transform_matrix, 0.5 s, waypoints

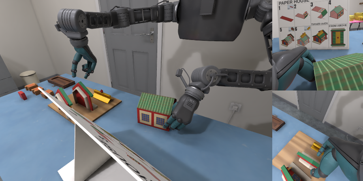R 669 -356 172, 46 -15 -87, -89 -6 -46, 28, tips 15 17 125, 15 77 126, 6 44 74, -10 40 66. L 613 36 30, 13 -45 -88, -97 -25 -2, 0, tips 16 -36 124, 18 -50 125, 6 -45 63, -10 -43 56. Base. Camera 979 186 397, -69 -53 -48, -59 81 -5
right matrix: -0.019 -0.887 0.461 0.669 -0.987 -0.058 -0.152 -0.356 0.162 -0.457 -0.874 0.172; gripper: 0.028; thumb: 0.015 0.017 0.125; index: 0.015 0.077 0.126; middle: 0.006 0.044 0.074; ring: -0.010 0.040 0.066
left matrix: 0.213 -0.968 0.134 0.613 -0.855 -0.251 -0.455 0.036 0.474 -0.018 -0.881 0.030; gripper: 0.000; thumb: 0.016 -0.036 0.124; index: 0.018 -0.050 0.125; middle: 0.006 -0.045 0.063; ring: -0.010 -0.043 0.056
base: 0.000 0.000 0.000

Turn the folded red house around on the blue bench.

right matrix: -0.019 -0.887 0.460 0.674 -0.987 -0.058 -0.152 -0.358 0.162 -0.457 -0.875 0.154; gripper: 0.017; thumb: 0.015 0.026 0.125; index: 0.015 0.068 0.126; middle: 0.006 0.044 0.075
left matrix: 0.214 -0.968 0.134 0.613 -0.855 -0.251 -0.453 0.035 0.472 -0.018 -0.881 0.030; thumb: 0.016 -0.033 0.124; index: 0.018 -0.053 0.125; ring: -0.010 -0.044 0.056
